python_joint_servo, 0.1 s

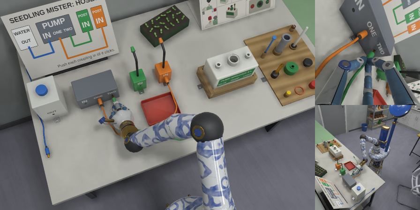R joints 31 55 45 114 31 -53 12, 687 -5 53, 85 -17 -50, 8 -90 44, 1, tips 0 -10 147, 4 3 145, -8 7 148. Torso joints 460. Base. Camera 175 170 1242, 32 -25 -91, -58 -81 2
arm.servo_j([0.546, 0.954, 0.788, 1.994, 0.541, -0.924, 0.202])
arm.gripper.move(0.001)
arm.move_thumb(0.000, -0.010, 0.147)
arm.move_index(0.004, 0.003, 0.145)
arm.move_middle(-0.008, 0.007, 0.148)
torso.move(0.460)
base.move(0.000, 0.000, 0.000)

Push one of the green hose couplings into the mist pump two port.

arm.servo_j([0.541, 0.958, 0.785, 1.978, 0.544, -0.915, 0.195])
arm.gripper.move(0.000)
arm.move_thumb(0.000, -0.003, 0.145)
arm.move_index(0.003, 0.002, 0.144)
arm.move_middle(-0.003, 0.001, 0.145)
